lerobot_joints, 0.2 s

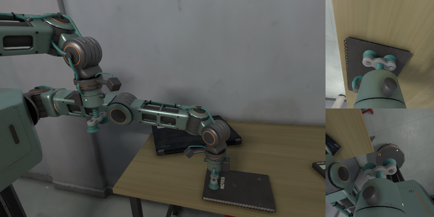R joints 142 -9 68 79 70 -56 -1, 451 76 288, 0 0 -100, 0 -100 0, 40. L joints 92 1 -9 17 -32 -73 29, 747 236 11, 0 0 -100, 1 100 0, 0. Torso joints 525. Camera 781 -337 525, -30 87 -38, 95 30 -8
{"right_j1.pos": 142.4, "right_j2.pos": -9.3, "right_j3.pos": 68.5, "right_j4.pos": 79.1, "right_j5.pos": 70.0, "right_j6.pos": -56.4, "right_j7.pos": -1.5, "right_grip.pos": 100, "left_j1.pos": 92.2, "left_j2.pos": 1.4, "left_j3.pos": -9.1, "left_j4.pos": 16.9, "left_j5.pos": -32.5, "left_j6.pos": -73.0, "left_j7.pos": 29.0, "left_grip.pos": 0, "t1.pos": 525.0}

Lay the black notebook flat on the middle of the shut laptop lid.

{"right_j1.pos": 142.6, "right_j2.pos": -9.1, "right_j3.pos": 68.8, "right_j4.pos": 79.5, "right_j5.pos": 70.1, "right_j6.pos": -56.3, "right_j7.pos": -1.2, "right_grip.pos": 100, "left_j1.pos": 97.8, "left_j2.pos": 2.2, "left_j3.pos": -15.3, "left_j4.pos": 23.1, "left_j5.pos": -45.7, "left_j6.pos": -69.2, "left_j7.pos": 38.9, "left_grip.pos": 0, "t1.pos": 525.1}
